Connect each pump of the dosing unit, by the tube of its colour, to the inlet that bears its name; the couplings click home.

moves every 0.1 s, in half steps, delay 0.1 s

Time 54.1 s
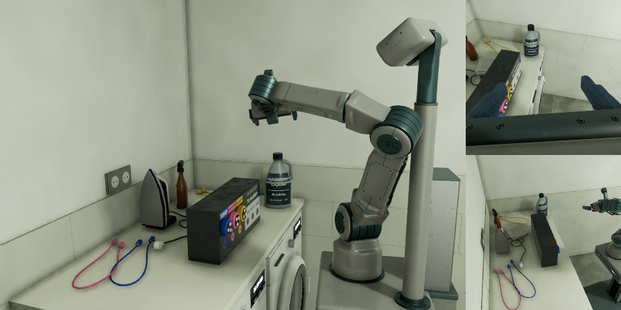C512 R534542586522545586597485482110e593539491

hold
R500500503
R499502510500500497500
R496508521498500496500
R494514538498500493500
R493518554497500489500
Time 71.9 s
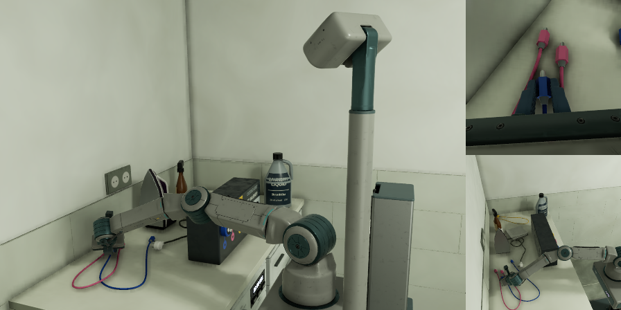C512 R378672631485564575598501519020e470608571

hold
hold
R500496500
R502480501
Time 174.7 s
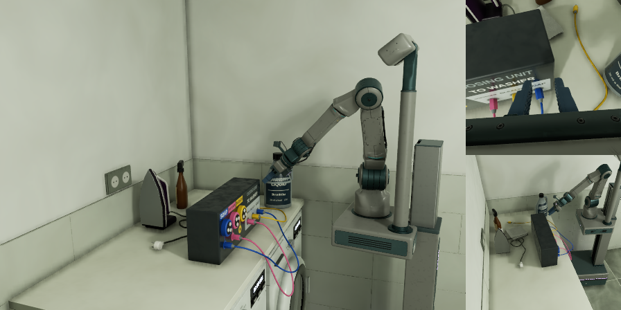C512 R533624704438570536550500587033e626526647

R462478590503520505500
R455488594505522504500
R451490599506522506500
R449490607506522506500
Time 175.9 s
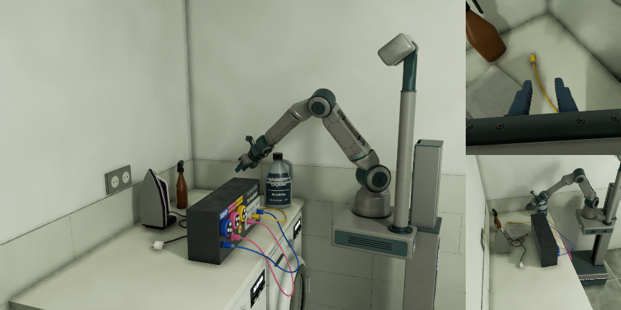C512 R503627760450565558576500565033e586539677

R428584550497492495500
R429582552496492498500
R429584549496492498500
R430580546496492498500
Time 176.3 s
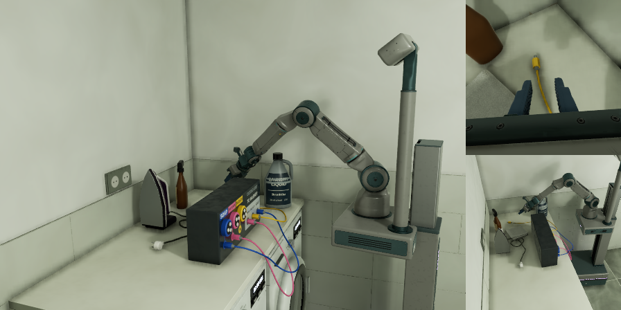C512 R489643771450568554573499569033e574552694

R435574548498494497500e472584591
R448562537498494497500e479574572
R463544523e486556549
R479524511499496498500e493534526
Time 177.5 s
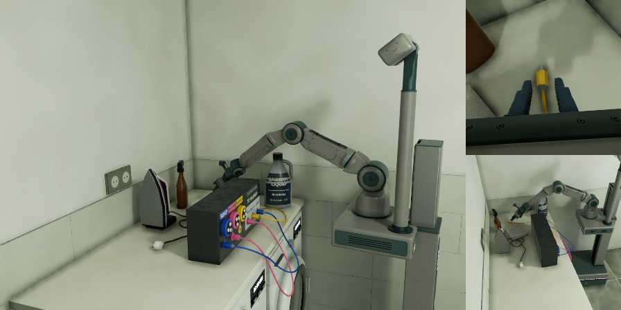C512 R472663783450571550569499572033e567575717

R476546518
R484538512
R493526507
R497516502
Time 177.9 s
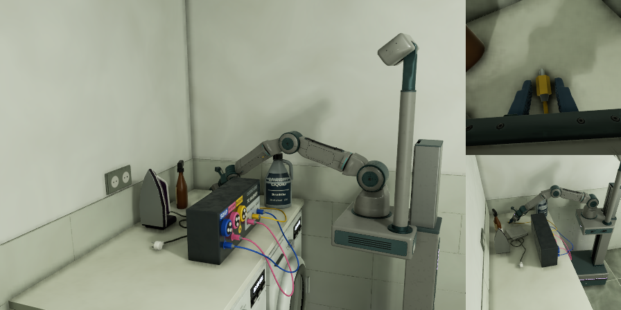C512 R467672786452572550571498571033e564587721

hold
hold
hold
R500506500498500501467
hold
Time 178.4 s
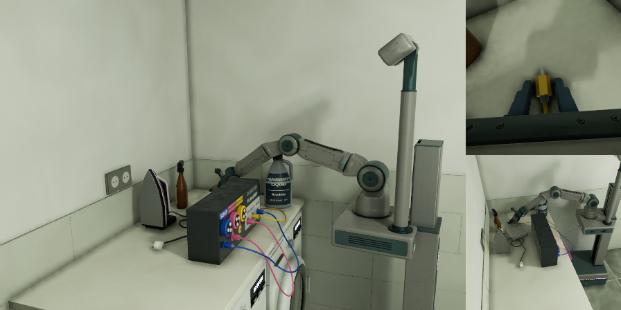C512 R467673786451571550571498571033e563588721

hold
hold
hold
R498506497
hold
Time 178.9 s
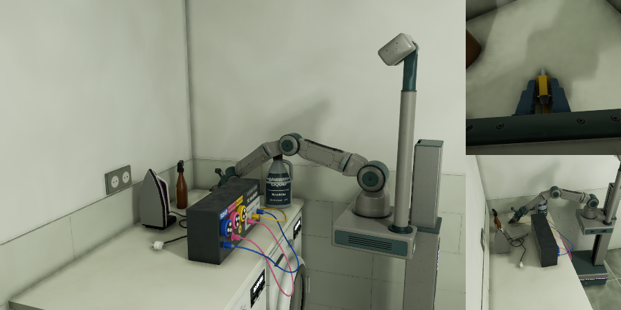C512 R467673787451571550571499571020e563588722

hold
R500506500
hold
R499502498
R499490498
R502470496
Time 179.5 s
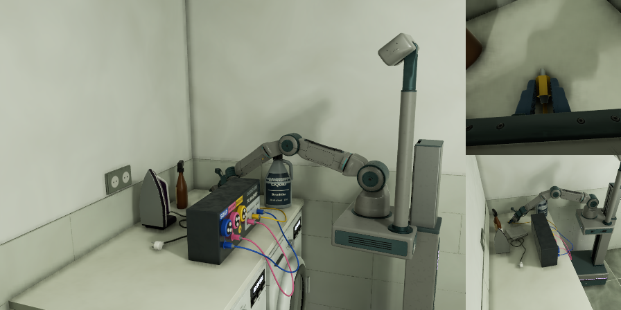C512 R467673786451571550571499571020e563588722

R510444494499502498500
R526430481498504497500
R545428467495506496500
R563432451495508496500
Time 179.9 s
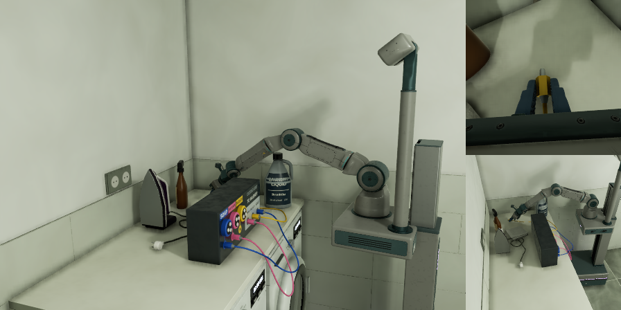C512 R469664785452572550571499570020e566580721

R577436442494510494500
R583440436491510494500
R587440436490512492500
R587440436490512492500
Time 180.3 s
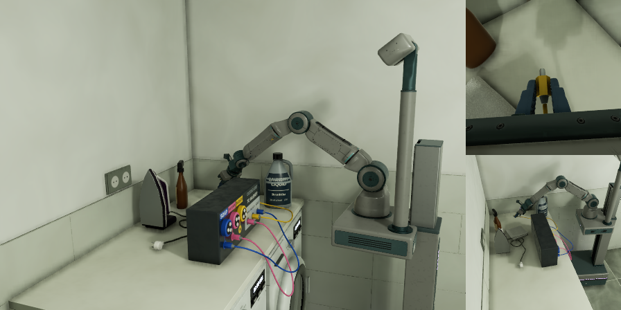C512 R481653776456575550575500566020e574559712

R587440436490512492500e564420455
R584442435490510492500
R586442434491510494500
R585448432494510494500
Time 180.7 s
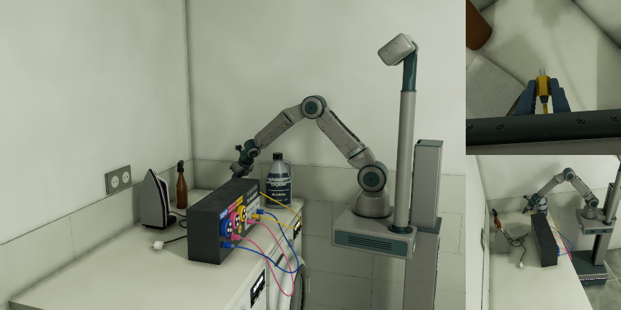C512 R498641763463580548580501560020e587543703

R585460428497510495500
R582474420499508498500
R579486415503508501500
R579494412506506501500
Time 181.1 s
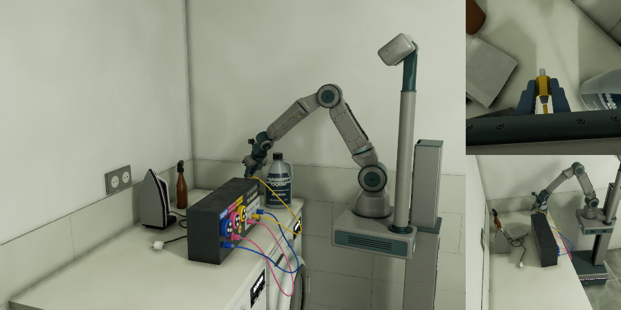C512 R515631749469582547584500555020e602531693

R578500411506506501500
R577502409506504501500
R575504408507504503500
R564508406504498502500
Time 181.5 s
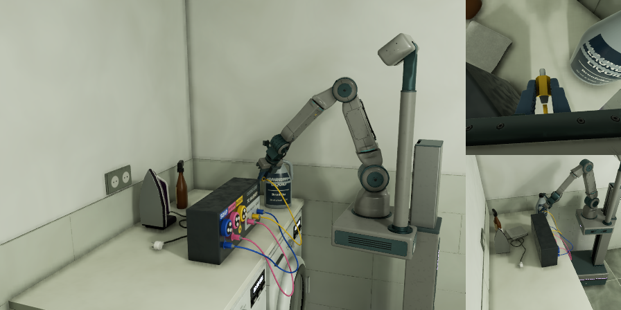C512 R532630729469580552586500551020e614525682

R546516400503492501500
R526524394501484497500
R508534389499476498500
R497538386496472498500
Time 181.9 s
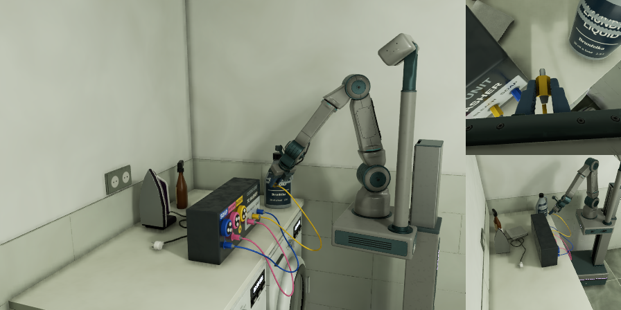C512 R541632712466578553584500554020e622522677

R494540386495470496500
R493540384495470496500
R495540383496468498500
R491540385498468497500
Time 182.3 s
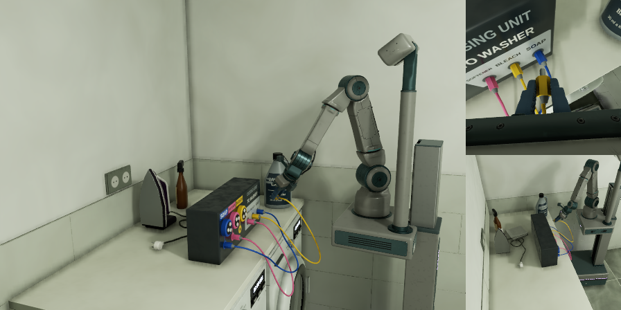C512 R540640686457579543571500571020e617523672

R486540388499470498500
R470540396499472503500
R453538407502474506500
R433536419505476511500
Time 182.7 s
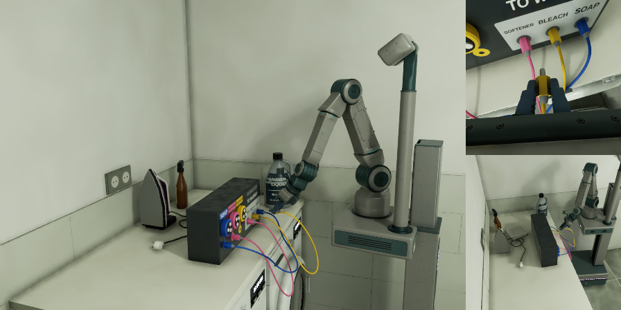C512 R537649663449580533554500584020e608527666

R419536428507476515500
R416536442507480515500
R425534460506484513500
R444526479503490508500
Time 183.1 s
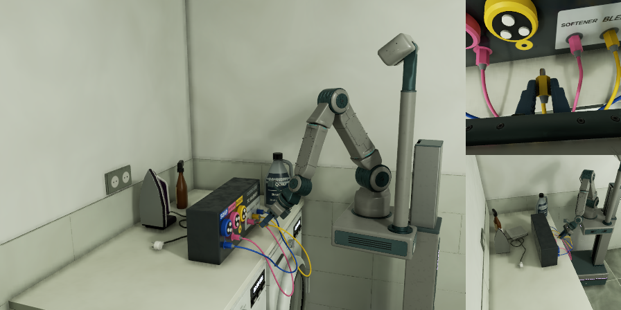C512 R522656648438574528540499592020e594536657

R466518495
R483508503
R493504504501500502500
hold
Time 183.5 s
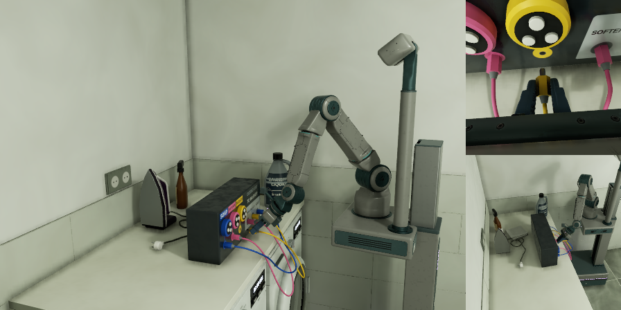C512 R514660646435571526536500593020e587541655

hold
hold
hold
hold
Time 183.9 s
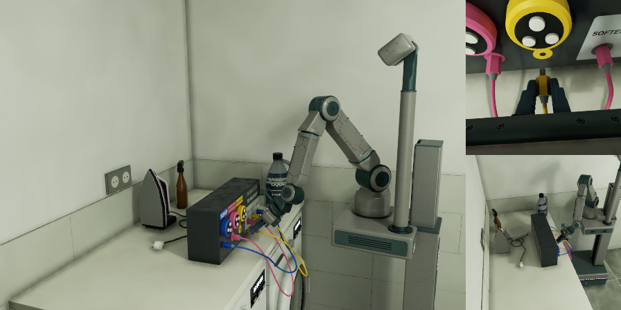C512 R513660646434571526536499593020e586542655

hold
hold
R495500503
R488500507
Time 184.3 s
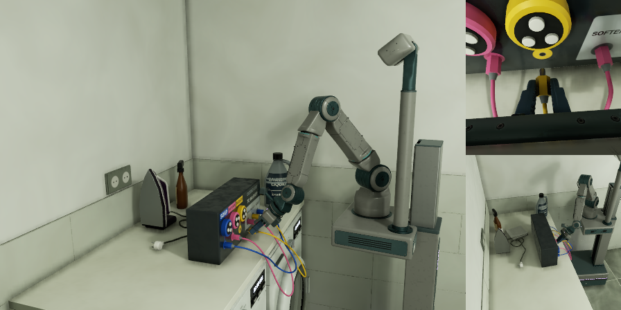C512 R513660646434571526536499593020e586542655

R479500511
R472498513
R474498512
R479500511
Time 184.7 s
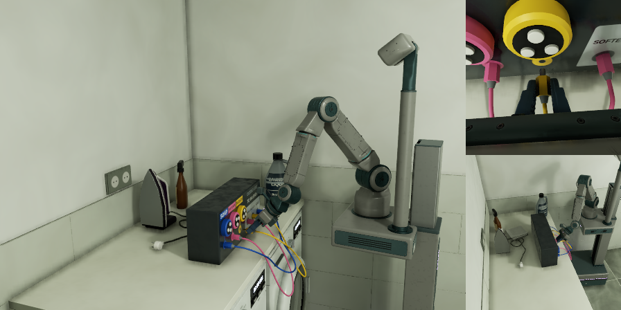C512 R510660647434571526536499593020e585542656

R482500509498500501500
R484500505e496504498
R487500506
R486500504
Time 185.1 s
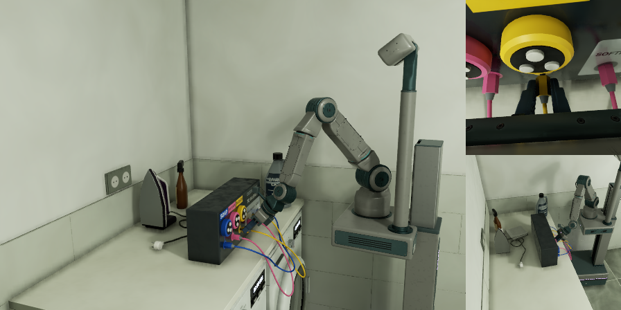C512 R506660649434571525536500593020e584543657

hold
hold
hold
R481502507501500502500
